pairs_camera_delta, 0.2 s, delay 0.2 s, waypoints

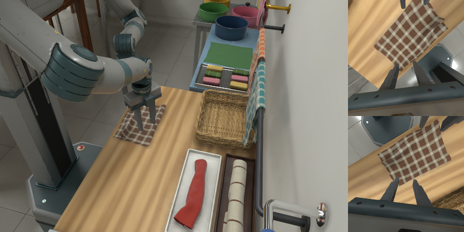R -107 30 1054, 2 72 69, 78 -44 44, 47. L -178 -82 1178, 2 72 69, -79 44 -43, 48. Base. Camera 1616, 3 -74 -67

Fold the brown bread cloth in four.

R: position x=+20 y=-9 z=+18 rotation rx=-1.6 ry=-12.8 rz=-7.9 | L: position x=-7 y=+18 z=-12 rotation rx=-2.1 ry=-13.0 rz=-8.0 | base forward=+0 left=-1 turn_left=+0.0
